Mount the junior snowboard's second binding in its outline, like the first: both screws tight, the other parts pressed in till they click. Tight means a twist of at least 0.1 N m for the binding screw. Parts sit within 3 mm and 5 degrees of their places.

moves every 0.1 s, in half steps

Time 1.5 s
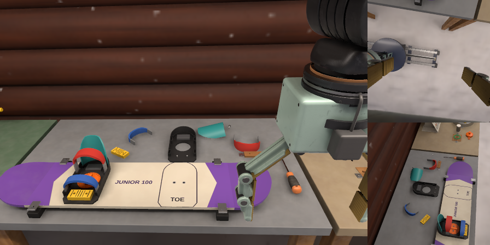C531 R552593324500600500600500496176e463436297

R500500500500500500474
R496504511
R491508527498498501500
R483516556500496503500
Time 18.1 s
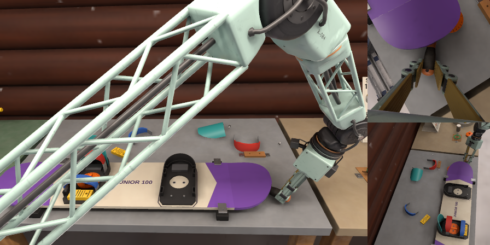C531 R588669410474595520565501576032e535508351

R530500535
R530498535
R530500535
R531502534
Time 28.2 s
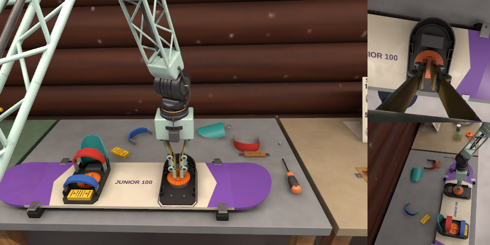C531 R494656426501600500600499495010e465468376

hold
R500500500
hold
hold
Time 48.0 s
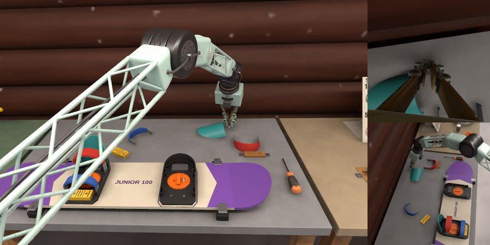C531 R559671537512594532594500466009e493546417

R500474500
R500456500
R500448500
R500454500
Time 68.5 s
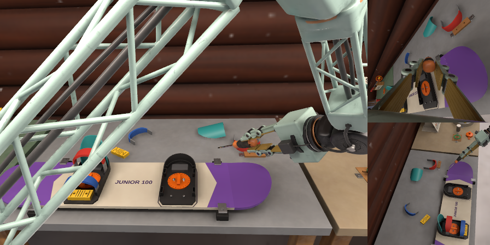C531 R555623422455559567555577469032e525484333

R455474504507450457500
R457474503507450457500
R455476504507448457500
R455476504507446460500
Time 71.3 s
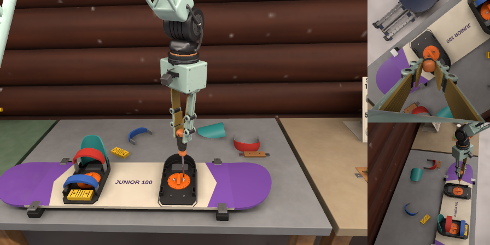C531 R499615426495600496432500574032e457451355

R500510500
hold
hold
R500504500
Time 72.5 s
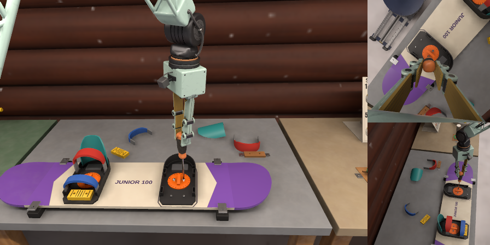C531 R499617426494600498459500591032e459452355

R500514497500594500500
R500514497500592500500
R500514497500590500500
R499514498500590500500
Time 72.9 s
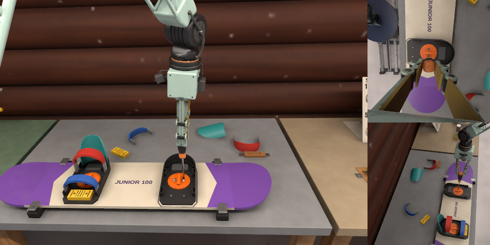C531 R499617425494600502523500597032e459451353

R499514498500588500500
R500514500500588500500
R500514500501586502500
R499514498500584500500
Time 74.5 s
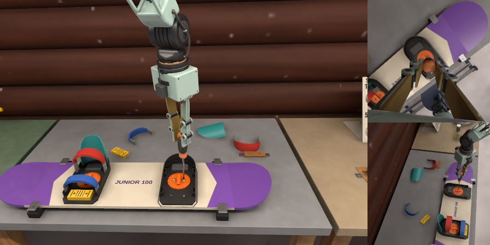C531 R498617425506600503559499419032e453448351

R498514501501578502500
R498514501501580502500
R498514501501580502500
R500514503501580502500
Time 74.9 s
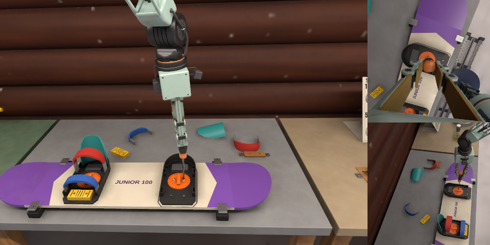C531 R498617426507600500506499400032e452449353

R501514502501582502500
R501514502501584502500
R501514502501584502500
R501514502503586500500
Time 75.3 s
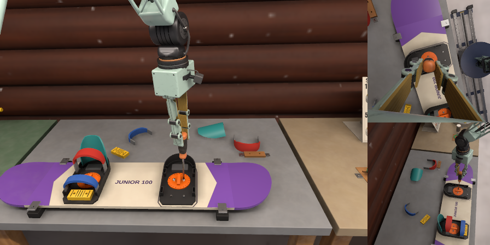C531 R498617426505600496450499414032e453451355

R501514502503588500500
R503514500503588500500
R503514500503590500500
R503514500503592500500
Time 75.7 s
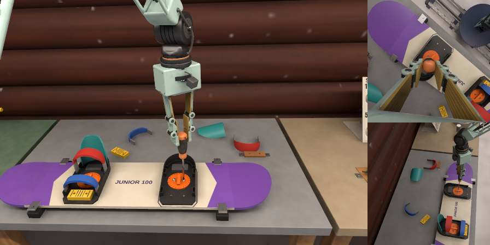C531 R498617426502600494408499460032e455452357

R503514500503594500500
R503514500500594500500
R500514500500588500500
R500514500502556499500
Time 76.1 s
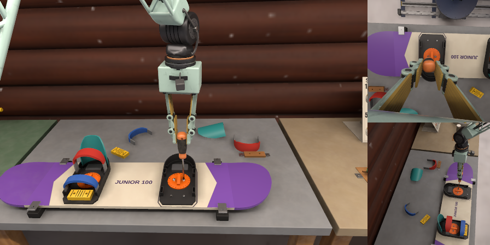C531 R499617426498600494401499516032e457453357

R499514498502524499500
hold
hold
R502502499
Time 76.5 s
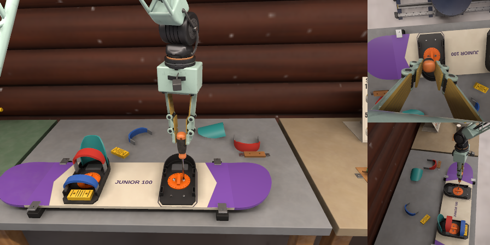C531 R499617426498600494403500526032e457453357

R500492500501494502500
R500488500501462502500
R500490500500428500500
R497496500499410498500
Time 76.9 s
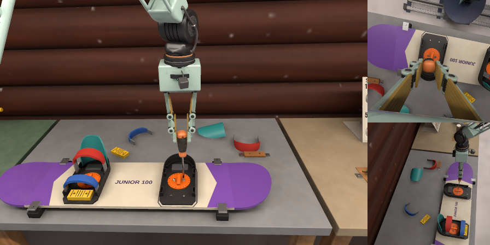C531 R499616426500600494400499492032e456452356

R497500500499408498500
R497498500500410500500
R497500500500410500500
R499498498500412500500
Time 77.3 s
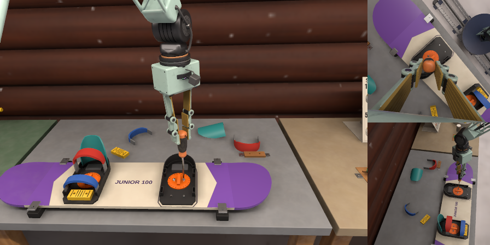C531 R498616426504600495426500433032e454451355

R498498497500414500500
R499498498500416500500
R499500498500416500500
R500500497498418501500
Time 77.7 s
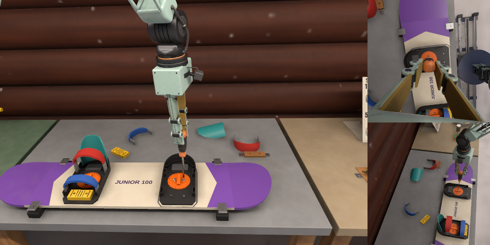C531 R498616426506600498478500402032e452449353

R500500497500418500500
R500500497500420500500
R500500497500420500500
R502500499500422500500
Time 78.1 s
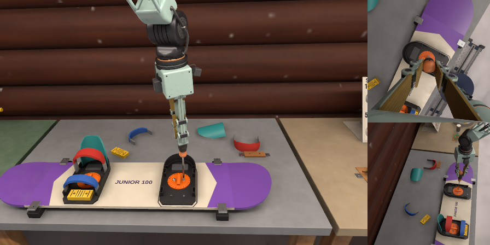C531 R498616425506600502535500406032e452448351

R502500499498424501500
R500498497500426500500
R502498499500424500500
R502500499500424500500
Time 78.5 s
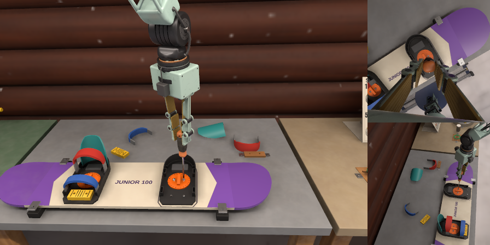C531 R498616425504600505578499438032e452448350

R502500499500424500500
R502500499500424500500
R502498499500424500500
R503500500500424500500
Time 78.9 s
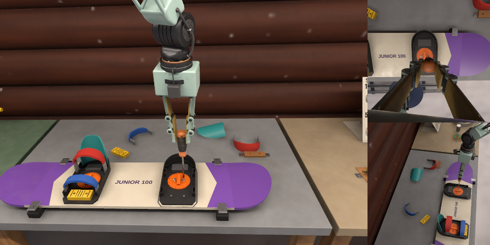C531 R499616425502600506599499488032e454447349

R503500500500424500500
R503500500500424500500
R503500500500424500500
R503500500500422500500
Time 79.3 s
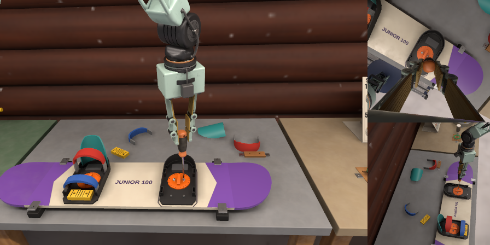C531 R499616425498600506591499541032e455448349

R503500500500420500500
R501500502500420500500
R501500502500418500500
R501500502500418500500
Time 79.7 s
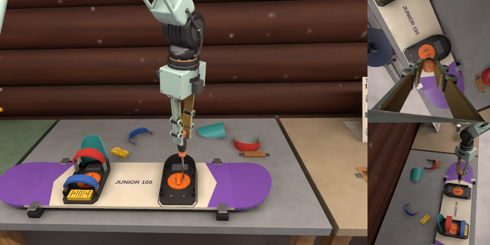C531 R499616425495600504553499585032e457449351

R501502502500416500500
R500502503500434500500
R500502503500466500500
hold
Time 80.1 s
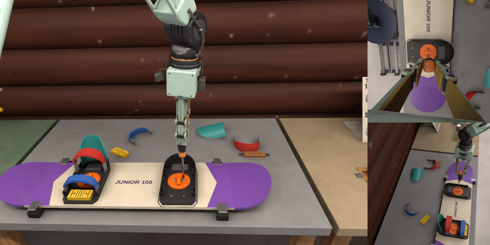C531 R500616426494600502518500598032e458451352

hold
R499498498500500500500
R499502498
R500508500500498500500
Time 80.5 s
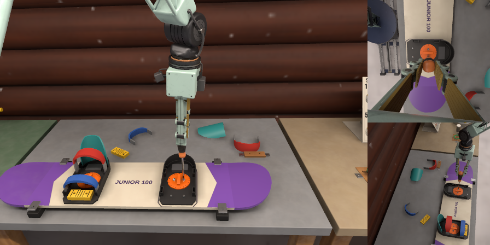C531 R499616425494600502518499598032e458450352

R502510499500516500500
R500506497500550500500
R498502497500576500500
R499502498500584500500
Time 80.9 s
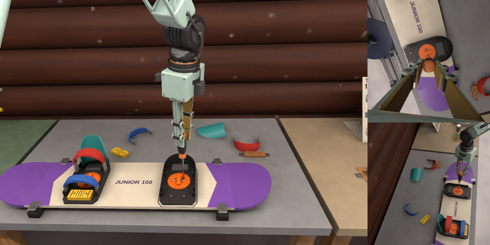C531 R499617425496600504553499585032e458450352

R500502500498582501500
R499502498500580500500
R498502497500580500500
R497500500500578500500
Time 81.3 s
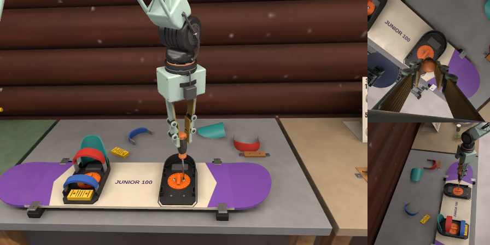C531 R499618425498600506588499548032e456449350

R498500501498576501500
R497500500498576501500
R497500500500576500500
R497500500500576500500
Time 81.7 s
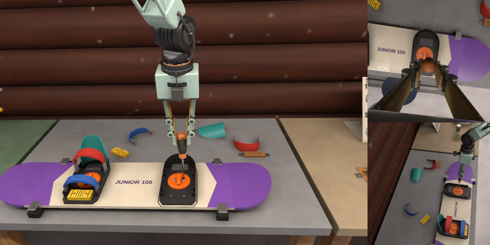C531 R498618425502600506599499488032e455448350

R498500501501576502500
R500500503500576503500
R498500501501574502500
R497500500500574500500
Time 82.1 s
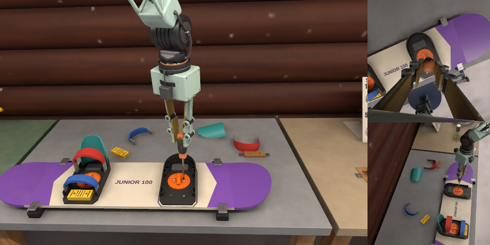C531 R498618425504600504583499444032e453448351

R498500501500576500500
R498500501501576502500
R500500503500576503500
R498500501500578500500
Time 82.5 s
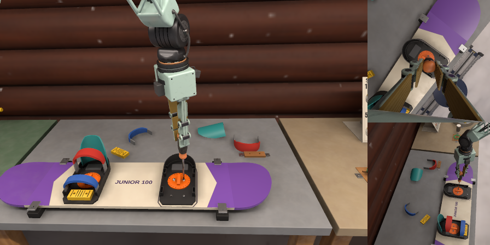C531 R498618425505600501535499406032e453449352

R498500501500578500500
R498500501500578500500
R501500502501580502500
R500500503500582500500
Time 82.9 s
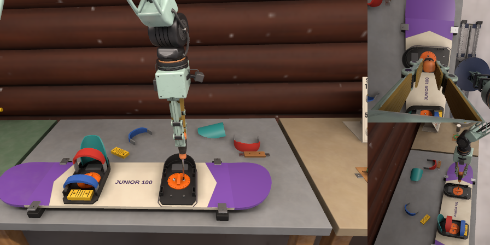C531 R498618426506600499486499401032e453450354

R501500502500584500500
R501500502500586500500
R500500500501586502500
R501500502500588500500
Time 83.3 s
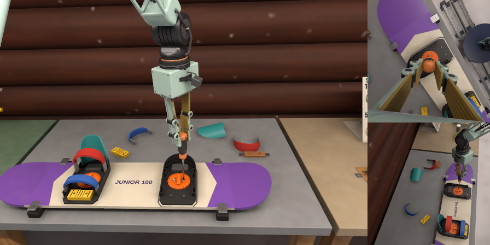C531 R498618426503600496426500433032e454451356

R501500502500588500500
R501500502500590500500
R502500499501592502500
R503500500500594500500
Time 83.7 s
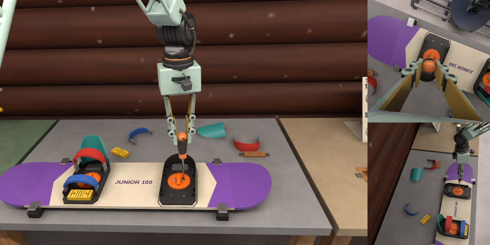C531 R499618426500600494401500483032e456452357

R503500500498588501500
R501494502500556500500
R500488500500514500500
R497488500500466500500
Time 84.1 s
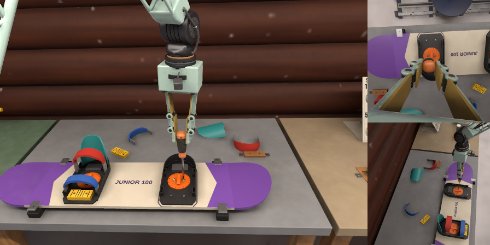C531 R499616426498600494402499521032e457452357

R497494500500428500500
R497498500500410500500
R497498500500408500500
R497500500500410500500
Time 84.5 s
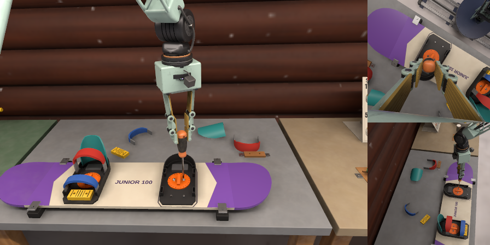C531 R498616426502600494408499460032e455451356

R497500500500410500500
R499498498500412500500
R500498497500414500500
R499500496500414500500
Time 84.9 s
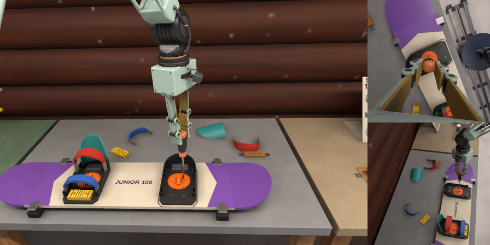C531 R498616426505600496444499417032e453450355

R499500498500416500500
R499498498500418500500
R500498497500420500500
R499500496500420500500
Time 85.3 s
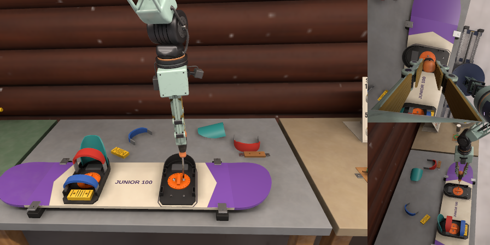C531 R498616425506600500507499400032e452449352

R500500497500422500500
R502500499500422500500
R502498499498424501500
R502498499500424500500
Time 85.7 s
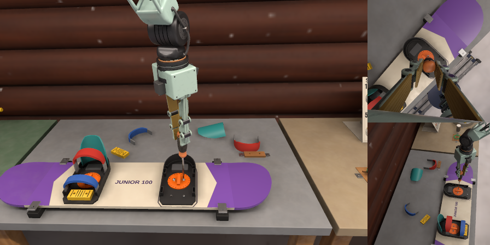C531 R498616425505600503558499419032e452448351

R502500499500424500500
R500500497500424500500
R502500499500424500500
R502498499500424500500
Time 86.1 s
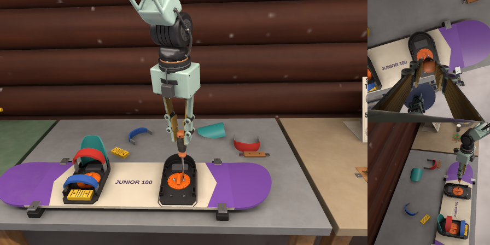C531 R498616425503600505592499461032e453448349

R504498499500424500500
R503500500500424500500
R503500500500424500500
R501500502500424500500
